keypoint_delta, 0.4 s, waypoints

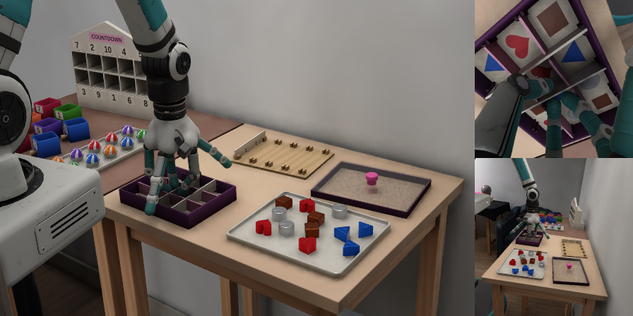R -140 582 1140, 0 100 0, -81 -1 59, 16, tips 0 -14 146, 113 -37 129, 10 15 147, -9 12 147, -112 -36 129. Camera 613, -2 42 91, 100 4 0

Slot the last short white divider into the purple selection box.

R530468546504500497496500502t500498500i500500500m499499500r499501500l500500501
